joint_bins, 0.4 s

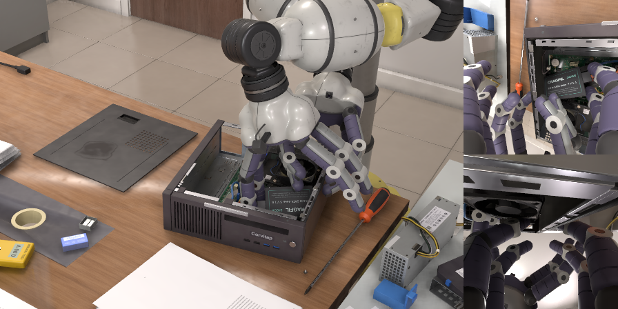R joints 85 -14 -107 66 28 -53 -5, 879 360 106, 79 36 -50, -44 90 -4, 36, tips 30 -34 235, 29 28 234, -29 32 234, -29 -32 234. L joints 80 11 -69 38 -128 108 -54, 922 365 86, -12 35 -93, 22 -90 -37, 200, tips 29 111 236, 29 -115 234, -29 -116 234, -29 115 234. Torso joints 593. Camera 1924 924 930, -67 -50 -55, -61 79 2

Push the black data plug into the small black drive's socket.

128 128 128 129 128 127 128 20 128 129 127 128 131 130 128 128 128 128 128 128 129 129 131 128 131 127 128 225 129 132 127 128 128 128 128 128 128 128 128 128 128
